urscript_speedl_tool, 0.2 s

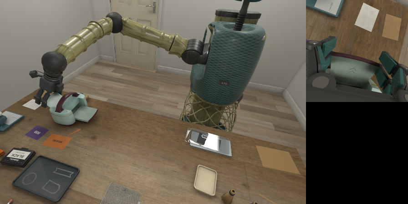R -489 499 629, -46 88 12, 24 -1 97, 91. Camera 1370, 3 62 78, 100 -5 0

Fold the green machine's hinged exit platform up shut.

speedl(in_tool([-0.043, 0.000, -0.109, 0.01, 0.60, 0.00]), a=5)
rq_move(55)
